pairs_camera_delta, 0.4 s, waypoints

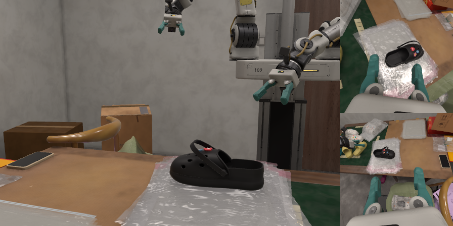R 6 -323 1287, -7 71 -70, -100 -9 1, 72. L 273 -42 893, -60 72 -36, -62 -13 77, 72. Camera 376, 0 -98 -18

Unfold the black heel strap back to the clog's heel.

R: position x=-30 y=+29 z=-170 rotation rx=+4.8 ry=+4.9 rz=-8.7 | L: position x=+1 y=+0 z=-1
